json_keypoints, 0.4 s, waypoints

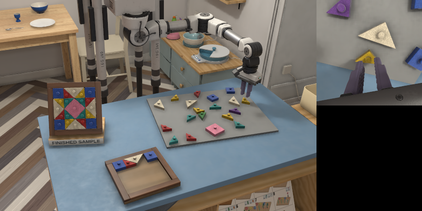R 628 405 62, -1 0 -100, -94 -35 1, 20. Base. Camera 1810 -553 936, -77 33 -54, 39 92 1
{"arm": {"points": [628.6, 405.4, 181.9, 646.2, 412.3, 61.8, 608.9, 398.3, 62.1]}, "base": [0.0, 0.0, 0.000]}

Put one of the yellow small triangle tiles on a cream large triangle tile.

{"arm": {"points": [627.7, 407.9, 177.5, 645.4, 415.4, 57.4, 608.1, 401.4, 57.7]}, "base": [-0.5, 0.4, 0.000]}
